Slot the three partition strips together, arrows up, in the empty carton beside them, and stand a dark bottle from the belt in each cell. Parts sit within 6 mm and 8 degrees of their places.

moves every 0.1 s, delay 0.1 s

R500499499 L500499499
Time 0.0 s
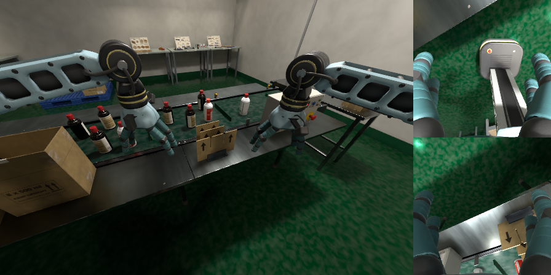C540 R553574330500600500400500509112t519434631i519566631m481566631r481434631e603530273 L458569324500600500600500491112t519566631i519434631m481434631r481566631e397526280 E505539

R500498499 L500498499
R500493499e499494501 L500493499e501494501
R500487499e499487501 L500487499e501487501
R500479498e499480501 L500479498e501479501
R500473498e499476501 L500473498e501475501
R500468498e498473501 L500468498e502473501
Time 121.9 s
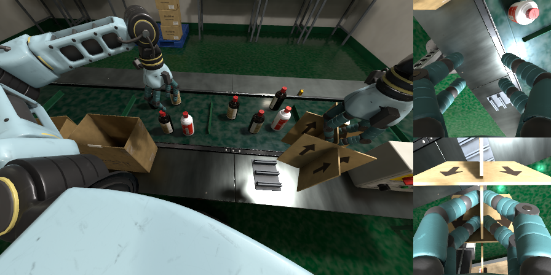C557 R579571299500600500590500457000t519493631i519506631m481506631r481493631e617532234 L462586347500600500554500584044t519530631i519470631m481470631r481530631e398540306 E525556

hold
hold
R500499498
hold
B500504502
B499512506
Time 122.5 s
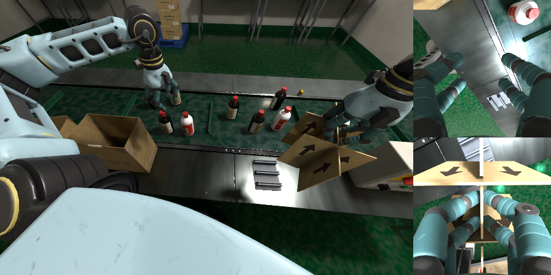C557 R579571299500600500590500457000t519493631i519506631m481506631r481493631e617532234 L462586347500600500554500584044t519530631i519470631m481470631r481530631e398540306 E525556

B497521510
B495529514
Rt500515493i500477487r500523485 B494537518
B493543522
B492549524
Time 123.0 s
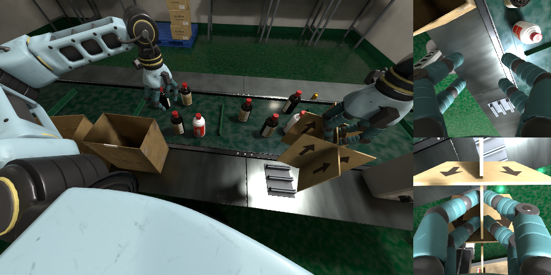C557 R578571299500600500590500457000t519493631i519506631m481506631r481493631e617532234 L462586347500600500554500584044t519530631i519470631m481470631r481530631e397540306 E525556

B491554527
B490558529
B489561530
B489563531
B489563531
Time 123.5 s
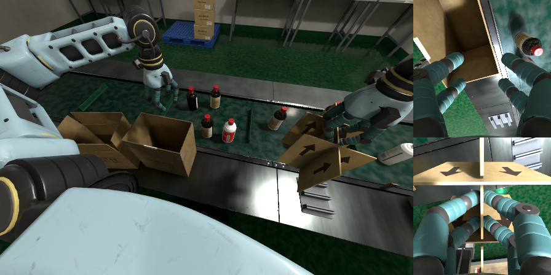C557 R579571299500600500590500457000t519493631i519506631m481506631r481493630e620532231 L462586347500600500554500584044t519530631i519470631m481470631r481530631e401540306 E525556

B489562531
B490560530
B490557528
B491553526
B492547523
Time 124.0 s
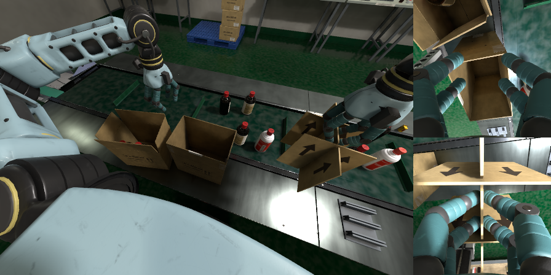C557 R579571299500600500590500457000t519493631i519506631m481506631r481493630e621532231 L462586347500600500554500584044t519530631i519470631m481470631r481530631e402540306 E525556

B493541520
B494534517
B496527513
R502500498 B498518509
B499510505
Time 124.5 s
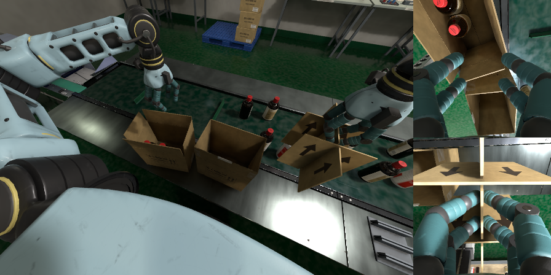C557 R580571299500600500590500457000t519493631i519506631m481506631r481493630e619532233 L463586347500600500554500584044t519530631i519470631m481470631r481530631e399540306 E525556

hold
hold
hold
hold
hold
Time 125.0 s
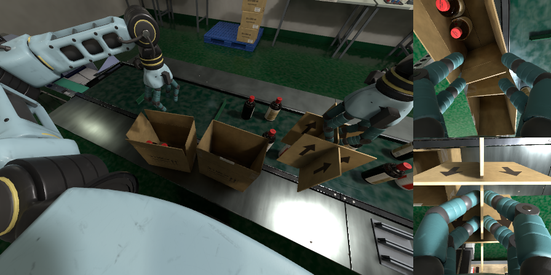C557 R579571299500600500590500457000t519493631i519506631m481506631r481493630e617532234 L462586347500600500554500584044t519530631i519470631m481470631r481530631e397540306 E525556

hold
hold
hold
hold
hold
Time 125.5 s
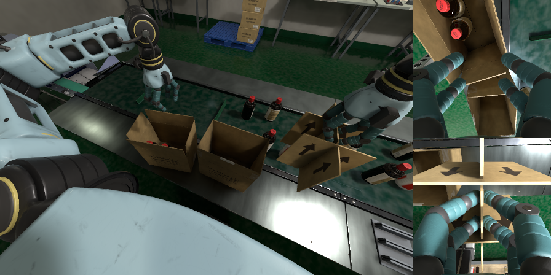C557 R579571299500600500590500457000t519493631i519506631m481506631r481493630e617532234 L462586347500600500554500584044t519530631i519470631m481470631r481530631e398540306 E525556

hold
hold
R497499500500503500500
R494499502500506500500
R487500505499512500500
R481500508499518500500
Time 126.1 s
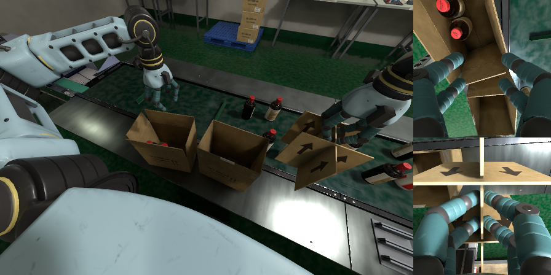C557 R577571300500600500588500453000t519493631i519506631m481506631r481493630e617532235 L462586347500600500554500584044t519530631i519470631m481470631r481530631e398540306 E525556

R473500512499526501500
R467499514499531501500
R461499516499536502500
R458499517499538502500
R457499517499540502500
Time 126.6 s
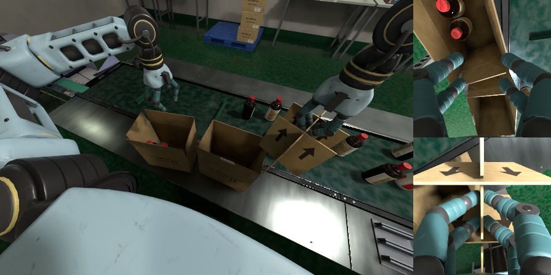C557 R564571306499600498561499420000t519493631i519506631m481506631r481493630e611529244 L462586347500600500554500584044t519530631i519470631m481470631r481530631e398540306 E525556

R457499517499540502500e474488526
R457500516499540502500e473488524
R456500515500540502500
R456500514500539503500
R458501512500538503500
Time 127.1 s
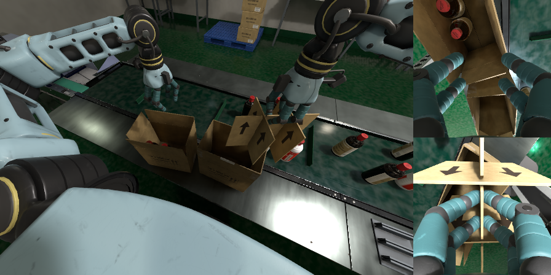C557 R545571313495600498505498400000t519493631i519506631m481506631r481493630e600524256 L462586347500600500554500584044t519530631i519470631m481470631r481530631e398540306 E525556

R463504511501533503500
R469507508501528502500
R478508506501521502500
R485509503501514501500
R492508501501508501500
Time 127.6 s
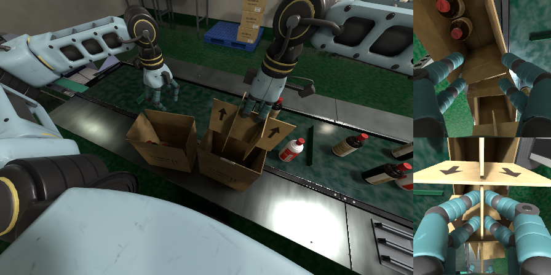C557 R530574318492600501460498408000t519493631i519506631m481506631r481493630e589522263 L462586347500600500554500584044t519530631i519470631m481470631r481530631e398540306 E525556

R497507499
hold
hold
hold
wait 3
R502499498
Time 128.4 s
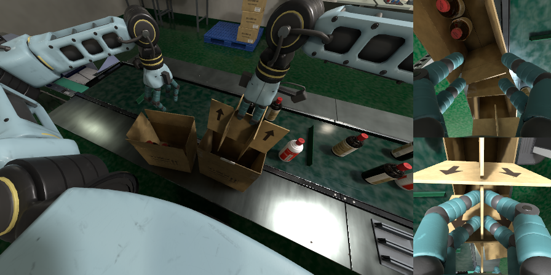C557 R529576318492600502457498410000t519493631i519506631m481506631r481493630e589522263 L462586347500600500554500584044t519530631i519470631m481470631r481530631e398540306 E525556

hold
hold
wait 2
R499500498
R498501498499499500500
R497503498
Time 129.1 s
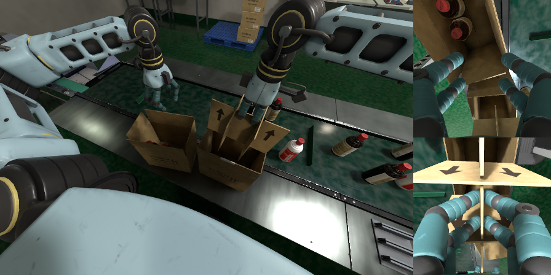C557 R529576318492600502457498409000t519493631i519506631m481506631r481493630e589522263 L462586347500600500554500584044t519530631i519470631m481470631r481530631e398540306 E525556

R497505499499499500500
R498506499
R499507498
R501506498500500499500
R502505498499500499500
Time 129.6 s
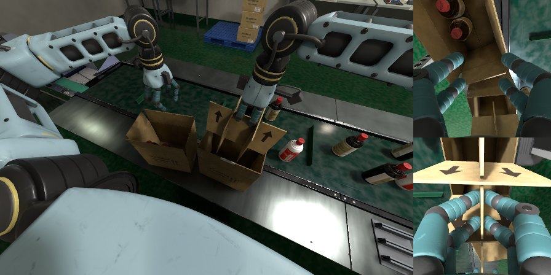C557 R528578318492600501458497409000t519493631i519506631m481506631r481493630e588523264 L462586347500600500554500584044t519530631i519470631m481470631r481530631e398540306 E525556

R501504498499500498500
R499504499499500497500
R497505500499500496500
R496505500498500496500
R495507500498500496500
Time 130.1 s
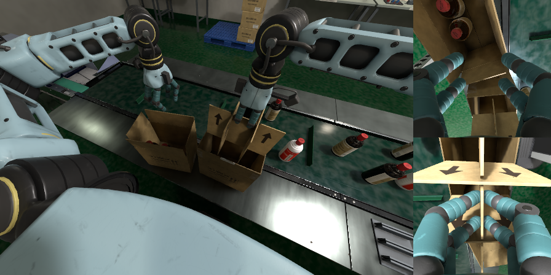C557 R528581319496600499458497409000t519493631i519506631m481506631r481493630e585524266 L462586347500600500554500584044t519530631i519470631m481470631r481530631e398540306 E525556

R496509500
R497509500499500498500
R498507500
hold
R500501499
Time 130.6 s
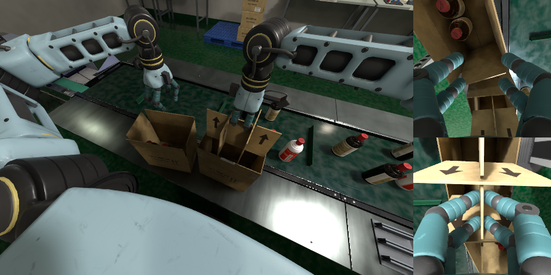C557 R526584319500600496458497409000t519493631i519506631m481506631r481493630e582525268 L462586347500600500554500584044t519530631i519470631m481470631r481530631e398540306 E525556

hold
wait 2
R501502498
R501506498
R501515498
R501523499
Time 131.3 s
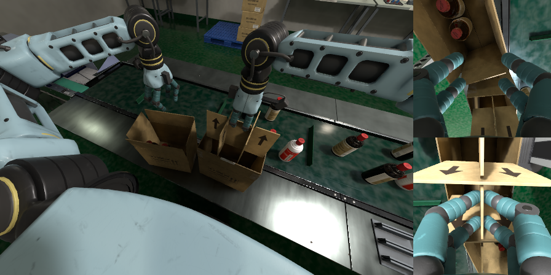C557 R526587319499600497458497409000t519493631i519506631m481506631r481493630e583526269 L462586347500600500554500584044t519530631i519470631m481470631r481530631e398540306 E525556

R501533498
R501540498501500500500
R501546498
R501549498
R500551498
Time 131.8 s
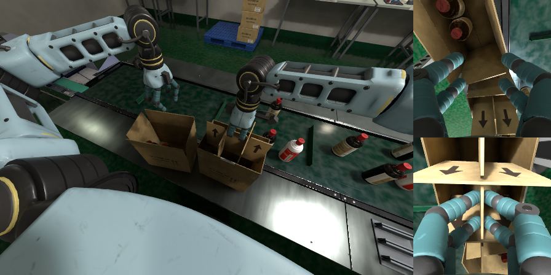C557 R526602319500600497458497409000t519493631i519506631m481506631r481493630e583531270 L462586347500600500554500584044t519530631i519470631m481470631r481530631e398540306 E525556

R500551498e496523507
R500551498e494522507
R501551498
R501551498
R501551498
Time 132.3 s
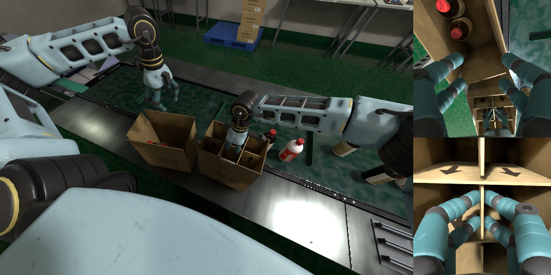C557 R526628319500600497458497409000t519493631i519506631m481506631r481493630e581544274 L462586347500600500554500584044t519530631i519470631m481470631r481530631e398540306 E525556

R501548498
R501544498
R501535499
R501527499
R500517499
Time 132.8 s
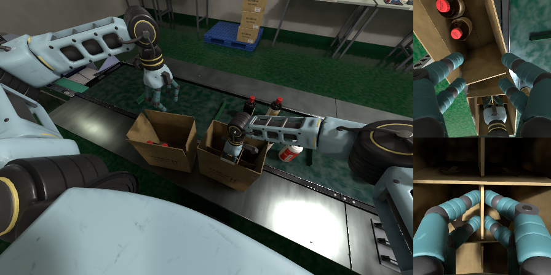C557 R526645319500600497458497409000t519493631i519506631m481506631r481493630e578553275 L462586347500600500554500584044t519530631i519470631m481470631r481530631e398540306 E525556

R500510498
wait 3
Rt500511495i500481490m500482490r500518490
Rt500504498i500493497m500494497r500506497
Rt500499500i500501500m500501500r500499500
Rt500497500i500503500m500503500r500497500
Rt500495500i500505500m500505500r500495500
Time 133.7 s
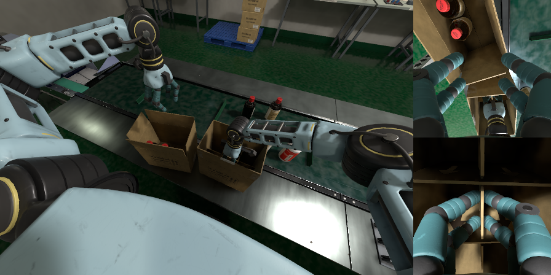C557 R526648319500600497458497409000t519492631i519508632m481508632r481491631e577556276 L462586347500600500554500584044t519530631i519470631m481470631r481530631e398540306 E525556

R501500499t500483500i500518499m500519499r500483500
Rt500479500i500522499m500522499r500479500
Rt500484500i500518499r500484500
Ri500509500m500509500
hold
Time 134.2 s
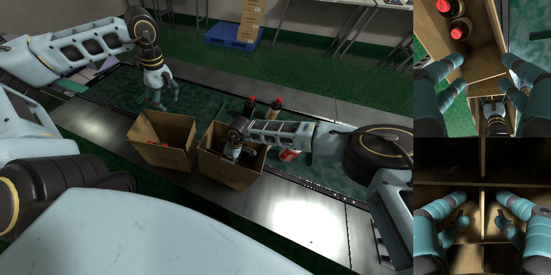C557 R526648319500600497458497409042t519471631i519528631m481528631r481472631e577556276 L462586347500600500554500584044t519530631i519470631m481470631r481530631e398540306 E525556

hold
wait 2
R500496499
R500491499
R500481498
R501471498
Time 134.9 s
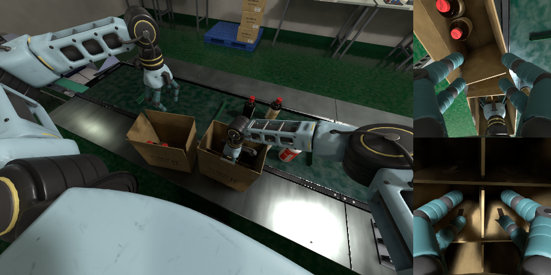C557 R526647319500600497458497409044t519470631i519530631m481530631r481470631e577554275 L462586347500600500554500584044t519530631i519470631m481470631r481530631e398540306 E525556

R501457499
R501446499
R500435499
R501428498
R504427497499499500500
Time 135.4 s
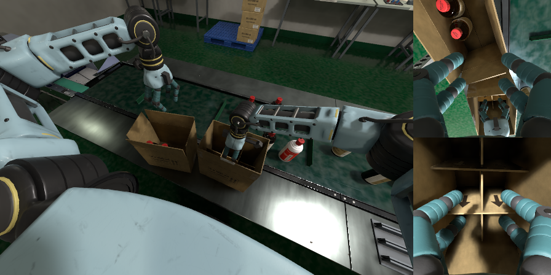C557 R526625319499600498458498409044t519470631i519530631m481530631r481470631e582541273 L462586347500600500554500584044t519530631i519470631m481470631r481530631e398540306 E525556

R511432494498497501500
R523444488498494501500
R536457483497492501500e529479477
R552472476496488501500
R564484471495486501500
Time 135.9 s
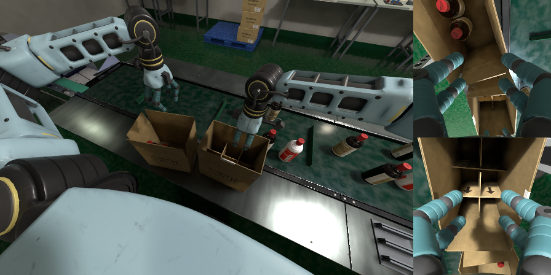C557 R533602316499600497463497407044t519470631i519530631m481530631r481470631e590532267 L462586347500600500554500584044t519530631i519470631m481470631r481530631e398540306 E525556

R572492467495484501500
R576497465495483501500
R578499464494482500500
R578499464494482500500
R577499465494482500500e529507450
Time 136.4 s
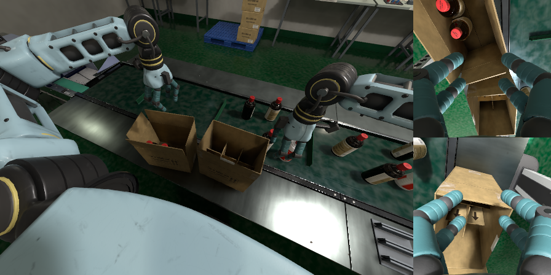C557 R566597302499599490489490401044t519470631i519530631m481530631r481470631e613533243 L462586347500600500554500584044t519530631i519470631m481470631r481530631e398540306 E525556

R577499465494482500500e523506451
R577499465494482499500
R577499464495483498500
R577499464495483498500
R578499464495482498500
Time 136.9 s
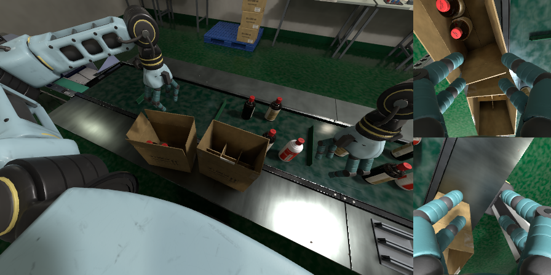C557 R596596289501599483512483402044t519470631i519530631m481530631r481470631e620535226 L462586347500600500554500584044t519530631i519470631m481470631r481530631e398540306 E525556

R578499464494482498500
R577499465494482497500
R577499465495482497500e501506472
R577499464495482497500
R577499464495482497500
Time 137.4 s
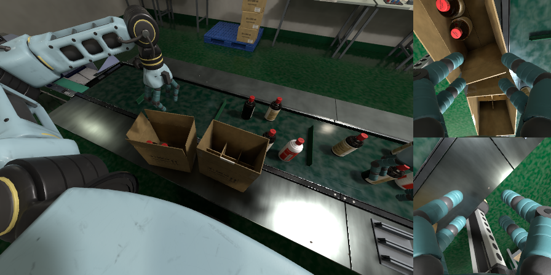C557 R633596273509597478539476411044t519470631i519530631m481530631r481470631e623541208 L462586347500600500554500584044t519530631i519470631m481470631r481530631e398540306 E525556

R576499464495483496500
R576499464495483496500
R574499465496483496500
R566499468496484496500
R556499473497486496500
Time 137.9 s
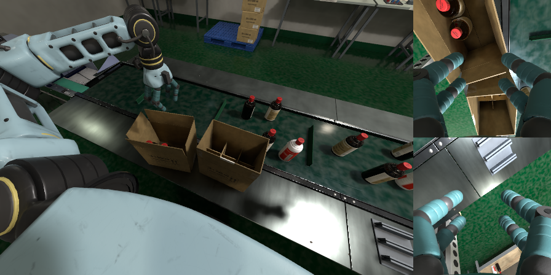C557 R663595260517595475557470424044t519470631i519530631m481530631r481470631e623543203 L462585347500600500554500584044t519530631i519470631m481470631r481530631e397540306 E525556

R541499480498490496500
R528499486498493497500
R515499491
hold
R501499498
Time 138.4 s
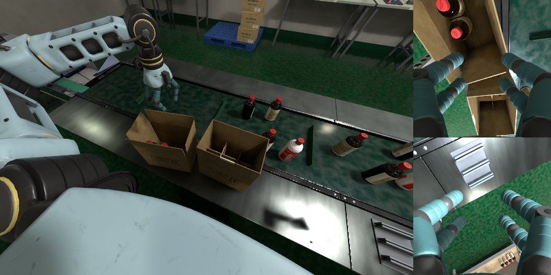C557 R681595252524594475567466434044t519470631i519530631m481530631r481470631e623544203 L462585347500600500554500584044t519530631i519470631m481470631r481530631e397540306 E525556

hold
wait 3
R498499500
hold
R498499500
hold
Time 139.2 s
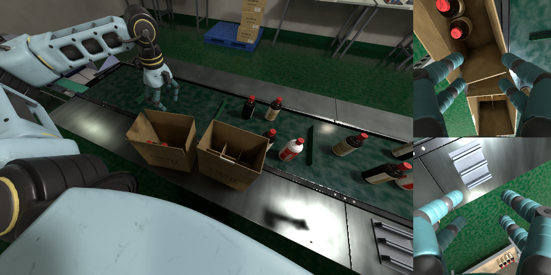C557 R681595252524594475567465434044t519470631i519530631m481530631r481470631e623544203 L462585347500600500554500584044t519530631i519470631m481470631r481530631e397540306 E525556

hold
B501497504
B505487516
B510474532
B516462547
B520453557
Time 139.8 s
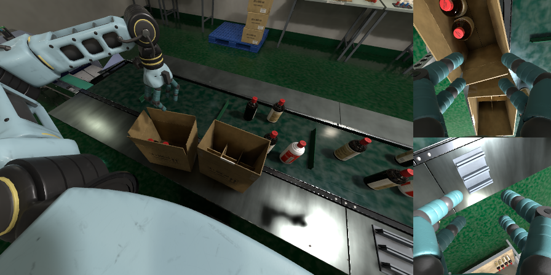C557 R681594252525594475566465434044t519470631i519530631m481530631r481470631e625544203 L463586347500600500554500584044t519530631i519470631m481470631r481530631e400540307 E525556

B522448563
B522448564
B521452560
B517460551
B512471537
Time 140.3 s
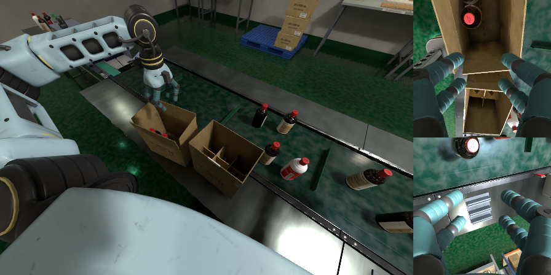C557 R680596252524594475567465434044t519470631i519530631m481530631r481470631e624544206 L462585347499600500554500584044t519530631i519470631m481470631r481530631e397540305 E525556

B507484521
hold
hold
hold
hold
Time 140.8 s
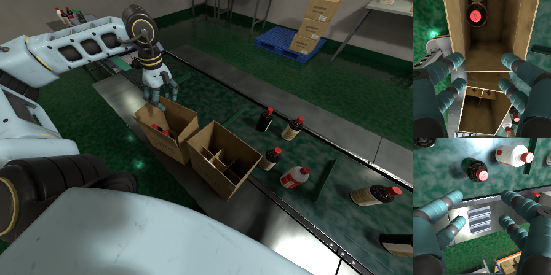C557 R680594252524594475567465434044t519470631i519530631m481530631r481470631e623544203 L462585347500600500554500584044t519530631i519470631m481470631r481530631e397540306 E525556

hold
E498500
E483500
E456500
E421500
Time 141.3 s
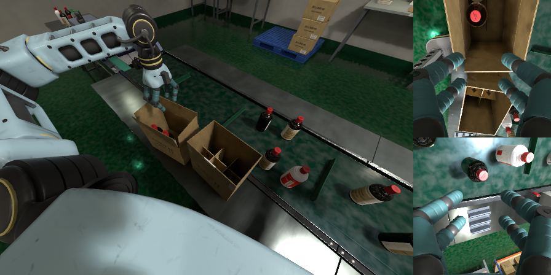C557 R680595255525594475568465435044t519470631i519530631m481530631r481470631e623544205 L460585346499600500553500585044t519530631i519470631m481470631r481530631e396540305 E524556

E390500
E370500
E364500
E373500
E395500
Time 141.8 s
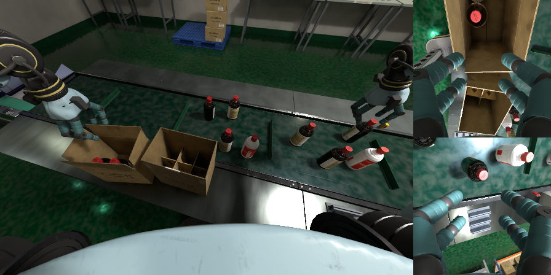C557 R632595357535594494593465487044t519470631i519530631m481530631r481470631e615544283 L400585301500600500493500600044t519530631i519470631m481470631r481530631e373540230 E488556

E430500
hold
hold
hold
hold
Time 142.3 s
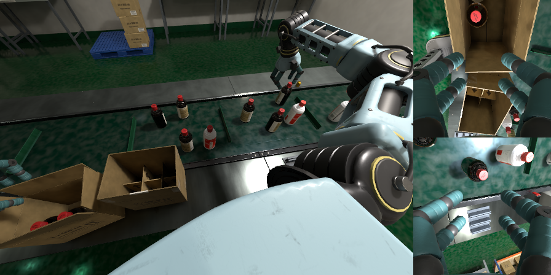C557 R588595391535594505592465516044t519470631i519530631m481530631r481470631e595544316 L384585268500600500463500593044t519530631i519470631m481470631r481530631e380540192 E470556

hold
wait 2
R502504499
R504510499
R508521499
R512531499
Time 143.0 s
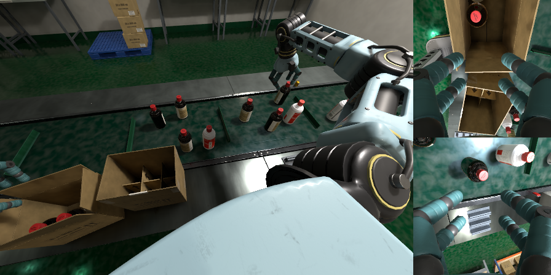C557 R588597392535594505592465517044t519470631i519530631m481530631r481470631e594544316 L384585267500600500463500593044t519530631i519470631m481470631r481530631e380540191 E470556

R516541499
R518547500501500500500
R519551500
R519551500
R518547500
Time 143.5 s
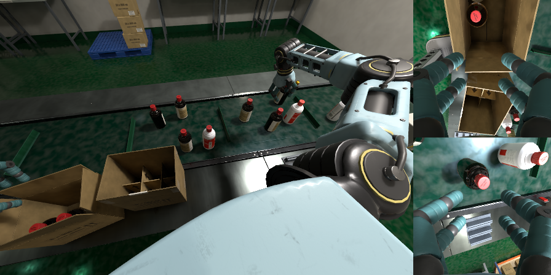C557 R596619392535594505592465516044t519470631i519530631m481530631r481470631e594549317 L384585267500600500463500593044t519530631i519470631m481470631r481530631e380540191 E470556

R516542500
R512531499
R508521499
R504511499
hold
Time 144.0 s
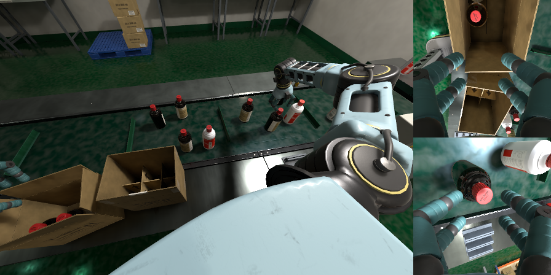C557 R601632392535594505592465516044t519470631i519530631m481530631r481470631e592552318 L384585267500600500463500593044t519530631i519470631m481470631r481530631e380540191 E470556

R500500499501500500500
hold
hold
R501503499t500505500i500495500m500495500r500505500
R503507499
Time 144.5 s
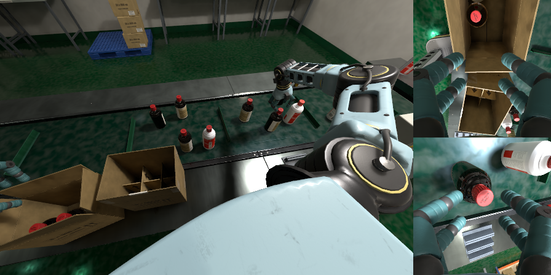C557 R601633393535594506592465516044t519470631i519530631m481530631r481470631e592553318 L384585267500600500463500593044t519530631i519470631m481470631r481530631e380540191 E470556

R505513499t500505500i500495500m500495500
R507517500t500505500i500494500m500495500r500505500
R508520500t500505500i500494500m500495500r500505500
R508519500t500505500i500494500m500495500r500505500
R506515500t500505500i500494500m500495500r500505500
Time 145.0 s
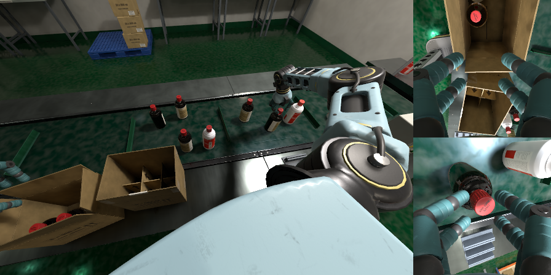C557 R604640393535594506592465516027t519478631i519521631m481522631r481477631e589555320 L384585267500600500463500593044t519530631i519470631m481470631r481530631e380540191 E470556

R504509499t500505500i500494500m500495500r500505500
R501504499t500505500i500494500m500495500r500505500
Rt500505500i500494500m500495500r500505500
Rt500505500i500494500m500495500r500505500
Rt500505500i500494500m500495500r500505500
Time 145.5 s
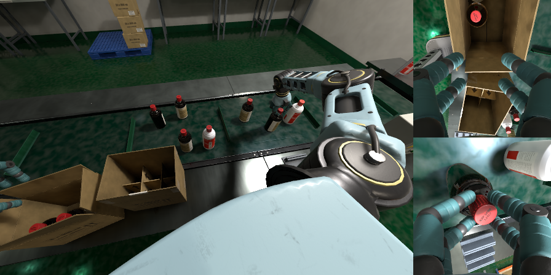C557 R605643393535594506592465516012t519486631i519513631m481516631r481484631e588557321 L384585267500600500463500593044t519530631i519470631m481470631r481530631e380540191 E470556

Rt500505500i500494500m500495500r500505500
Rt500505500i500494500m500499500r500505500
Rt500505500i500494499r500505500
Rt500506500r500505500
Rr500506500
